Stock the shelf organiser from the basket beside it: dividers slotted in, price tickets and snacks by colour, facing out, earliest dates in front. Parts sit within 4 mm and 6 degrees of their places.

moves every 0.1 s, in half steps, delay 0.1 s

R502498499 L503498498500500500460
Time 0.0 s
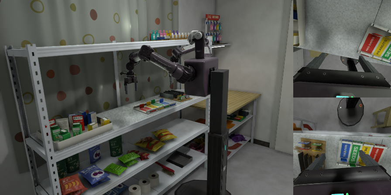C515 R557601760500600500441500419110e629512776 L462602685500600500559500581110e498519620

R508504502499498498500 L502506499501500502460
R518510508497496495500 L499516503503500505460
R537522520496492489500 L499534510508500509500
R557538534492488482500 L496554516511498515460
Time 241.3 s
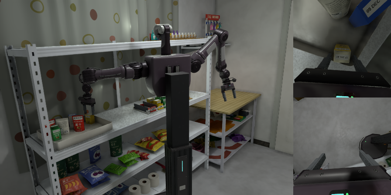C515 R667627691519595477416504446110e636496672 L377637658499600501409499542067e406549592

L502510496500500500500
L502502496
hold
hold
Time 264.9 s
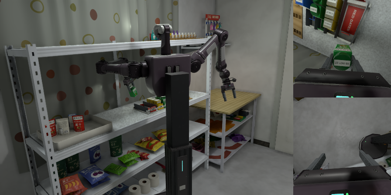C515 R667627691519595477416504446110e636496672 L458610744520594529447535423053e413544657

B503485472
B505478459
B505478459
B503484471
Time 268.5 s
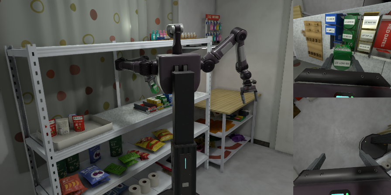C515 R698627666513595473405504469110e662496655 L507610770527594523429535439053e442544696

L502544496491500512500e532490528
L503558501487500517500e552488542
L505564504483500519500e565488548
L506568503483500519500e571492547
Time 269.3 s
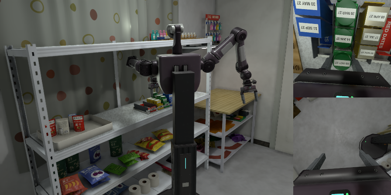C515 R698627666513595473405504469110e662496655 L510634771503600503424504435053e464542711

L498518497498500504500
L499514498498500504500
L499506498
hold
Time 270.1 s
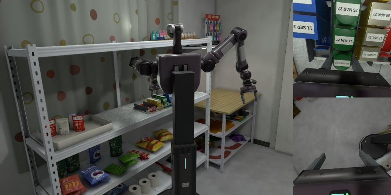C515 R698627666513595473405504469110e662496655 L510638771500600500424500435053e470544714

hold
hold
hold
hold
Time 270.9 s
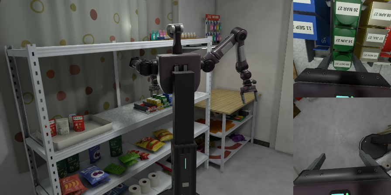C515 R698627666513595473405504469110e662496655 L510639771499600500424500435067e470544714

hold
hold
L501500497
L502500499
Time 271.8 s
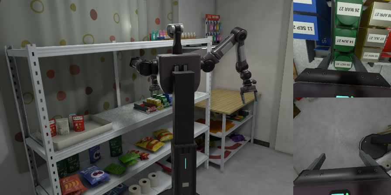C515 R698627666513595473405504469110e662496655 L510639771499600500424500435067e470544714

L498476497505500493500
L498460497511500487500
L495446496515498482500
L484438488518494478500
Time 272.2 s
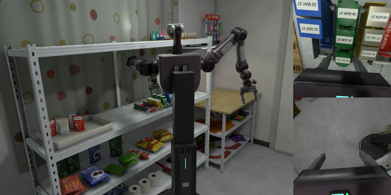C515 R698627666513595473405504469110e662496655 L510632771507600506425509435067e464542711

L473438477517488477500
L453456462510480481500
L434478450502470487500
L426492443498466492500e436504433
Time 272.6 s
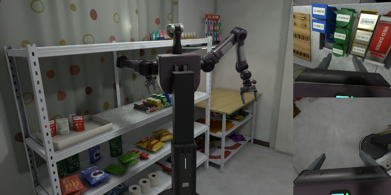C515 R698627666513595473405504469110e662496655 L502621765520596518436526428067e445540698

L422498441497464495500e443498429
L422500441496464498500e450504429
L421500439496464498500
L421498439496464498500
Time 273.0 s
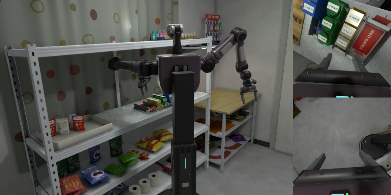C515 R698627666513595473405504469110e662497655 L486621753518596521460527413067e431541682

L422500437496464498500
L423500438498462497500
L423500438498462497500
L425500437498464497500
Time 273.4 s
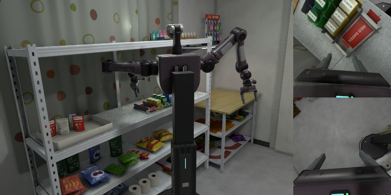C515 R698627666513595473405504469110e662497655 L468621739514596524487526404067e422544662

L425500437498464497500
L425500437498464497500
L425500437498464497500
L426500436498464497500
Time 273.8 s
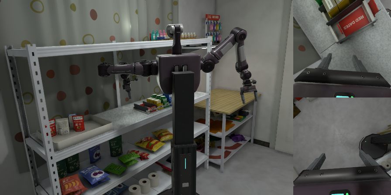C515 R698627666513595473405504469110e662497655 L451621726509596526515525404067e419547641

L426500436499464498500
L426500436499464498500
L428500435499462498500
L428500435499462498500
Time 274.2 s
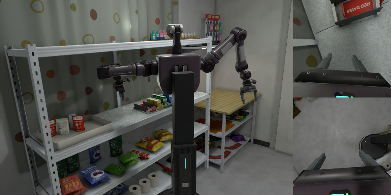C515 R697627666513595473405504469110e662497655 L435621712504596527542523412067e422549623

L428500435499464498500e524490438
L428498435499464498500e526474441
L428498435500464500500e527476447
L430500434500464500500
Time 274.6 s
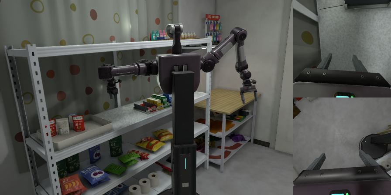C515 R697627666513595473405504469110e662496655 L418621698497596527566522428067e428547608

L430500434500462500500
L429498433501462497500
L431498432501464497500e524502465
L431500432500464500500e522506474
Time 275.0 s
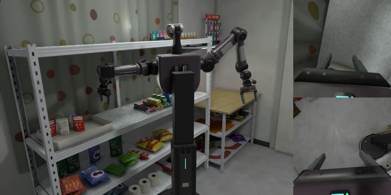C515 R697627666513595473405504469110e662496655 L403621683491596526584521450067e434545598

L432500433500464500500
L432500433500462500500
L431500432502462499500
L432500431502464499500e509478492
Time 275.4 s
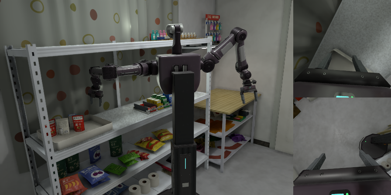C515 R697627666513595473405504469110e662497655 L387621668485596522595521476067e438545593

L432498431502464499500
L433498432500464500500
L433500432500462500500
L432500431502462499500
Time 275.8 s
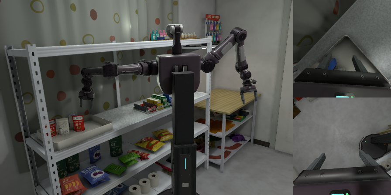C515 R697627666513595473405504469110e662497655 L372621653480596518598520504067e440542592

L435498431502464499500
L440500435500466500500
L445502441500470500500
L460502458499478498500
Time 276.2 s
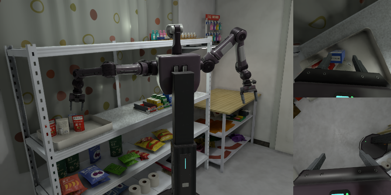C515 R697627666513595473405504469110e662497655 L357621638476596513593519530067e438542594

L478504474498486497500
L491504489
L498500497498498501500
hold
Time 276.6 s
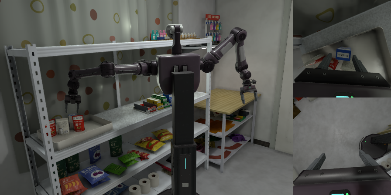C515 R697627666513595473405504469110e662497655 L352622633477597510591517538067e435542597

hold
hold
hold
L503498501
L504498502
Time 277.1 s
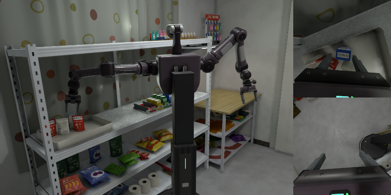C515 R697627666513595473405504469110e662497655 L352622633477597510591518539067e435541597

hold
hold
hold
L502504499500500496500
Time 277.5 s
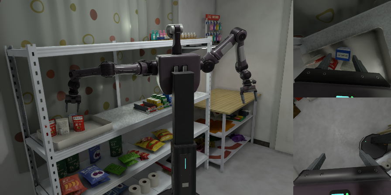C515 R697627666513595473405504469110e662497655 L353622634477597510591518539067e435541597

L502512499497498490500
L500530500493498483500
L500548500490500478500
L500560500489500476500
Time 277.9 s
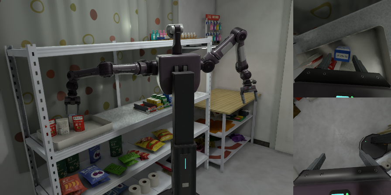C515 R698627665513595473405504469110e662497655 L353627634486599506592510539067e431542603

L500560500491500480500
L502544499495500487500
L503526498499500494500
L504510495
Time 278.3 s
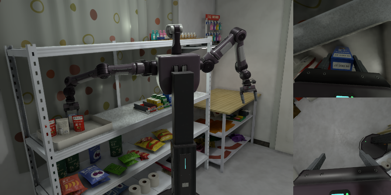C515 R697627666513595473405504469110e662497655 L352639634500600501592500538067e423546620

L502500496500500500500
hold
hold
L502500499500500500497
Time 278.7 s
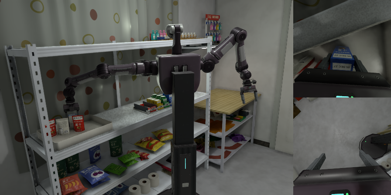C515 R697627666513595473405504469110e662497655 L353639634500600501592500538067e422546622

L502498499500500500496
hold
L503498498500500500497
hold
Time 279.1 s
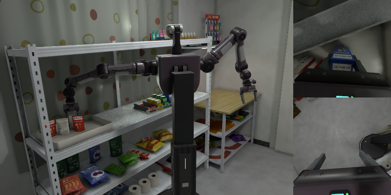C515 R697627666513595473405504469110e662497655 L352639634500600501592500538060e422546622

L502498499500500500497
hold
L502498499500500500497
hold
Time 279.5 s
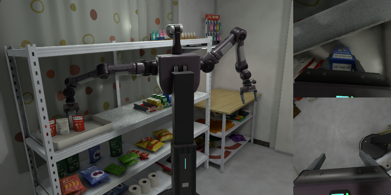C515 R697627666513595473405504469110e662497655 L353640634500600500592500538055e422546622

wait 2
L502498499500500500497
L502498499500500500496
L502498499501500502509
hold
L502498496500500500500
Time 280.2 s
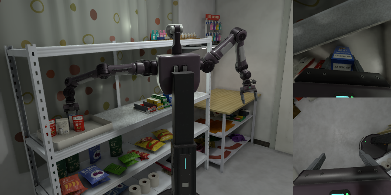C515 R697627666513595473405504469110e662497655 L352639634500600500592500538054e422546622

hold
hold
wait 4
L503498498
hold
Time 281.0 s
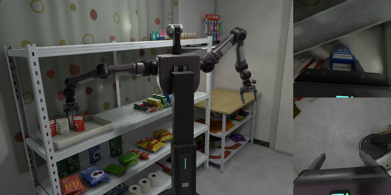C515 R697627666513595473405504469110e662497655 L352639634500600500592500538054e422546622

hold
L503486498501500502500
L506470499503500505500
L507450496505498513500e525488428
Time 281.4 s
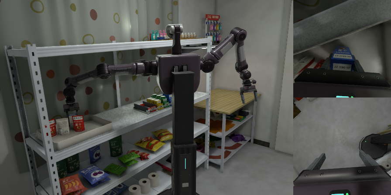C515 R697627666513595473405504469110e662497655 L353639634500600500592500538054e423546621

L510432494508500521500e542478409
L515422494512502525500e556470401
L520420502515504526500e563472409
L535430524515514522500e560486424
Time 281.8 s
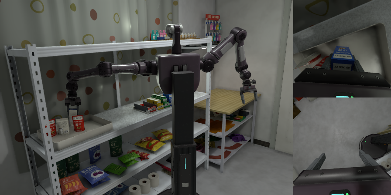C515 R697627666513595473405504469110e662497655 L354625633485599506592511539054e432541602

L551448544511524515500
L561470562505530509500
L566488570502534503500
L568496574501536502500
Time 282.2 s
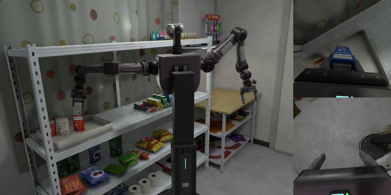C515 R698627665513595473405504469110e662496655 L365613642475595517595521525054e443539589

L571498572501536502500
L573496571499536503500e502508496
L572494569499536503500
L570494570501536502500
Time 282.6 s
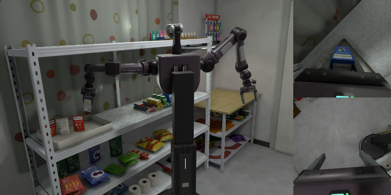C515 R697627666513595473405504469110e662496655 L380613658478595524597523498054e444539587

L572496569501538502500
L572496569501536502500
L571496567500536500500
L571496567500536500500e477506520
